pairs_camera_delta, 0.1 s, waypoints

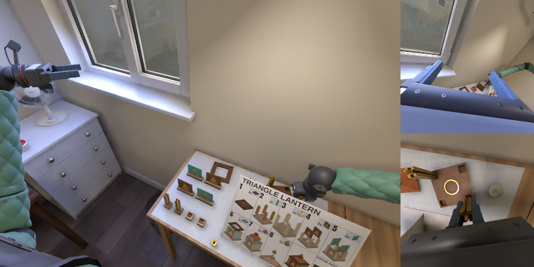R 437 281 825, 2 59 81, 100 6 -7, 18. L -415 -211 619, 89 -25 38, 46 44 -77, 110. Base. Camera 867, 0 -74 -67

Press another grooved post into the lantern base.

R: position x=+0 y=-1 z=-1 grip=-18 | L: position x=-1 y=+0 z=+0 rotation rx=+0.1 ry=+0.0 rz=+0.0 | base forward=+1 left=+0 turn_left=+0.0
